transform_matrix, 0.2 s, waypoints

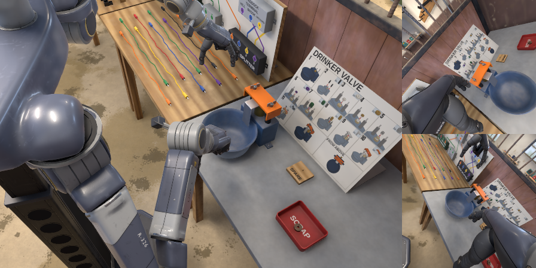R 361 -69 233, 0 0 -100, 72 70 0, 96, tips 16 -12 123, 24 105 124, 6 106 126, -10 40 66, -21 40 59. L 478 239 293, 0 0 -100, -96 27 0, 85, tips 15 3 124, 24 -97 126, 6 -96 125, -10 -40 66, -21 -39 60. Base. Camera 215 -581 978, 15 61 -78, 97 -25 -1
right matrix: -0.697 0.717 -0.004 0.361 0.717 0.697 0.001 -0.069 0.003 -0.002 -1.000 0.233; gripper: 0.096; thumb: 0.016 -0.012 0.123; index: 0.024 0.105 0.124; middle: 0.006 0.106 0.126; ring: -0.010 0.040 0.066; little: -0.021 0.040 0.059
left matrix: -0.272 -0.962 -0.001 0.478 -0.962 0.272 0.000 0.239 0.000 0.001 -1.000 0.293; gripper: 0.085; thumb: 0.015 0.003 0.124; index: 0.024 -0.097 0.126; middle: 0.006 -0.096 0.125; ring: -0.010 -0.040 0.066; little: -0.021 -0.039 0.060
base: 0.000 0.000 0.000

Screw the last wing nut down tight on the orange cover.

done
